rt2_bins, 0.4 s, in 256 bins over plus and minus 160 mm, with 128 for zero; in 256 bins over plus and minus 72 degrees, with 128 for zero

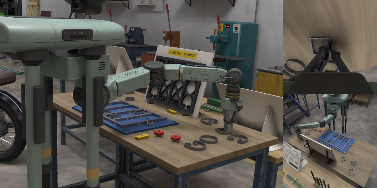R 764 -352 861, 0 0 -100, 78 -62 0, 3. Base. Camera -737 -1017 1359, 76 61 -22, 63 -78 4

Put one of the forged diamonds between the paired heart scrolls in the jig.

0 128 128 131 128 128 128 255 128 128 128
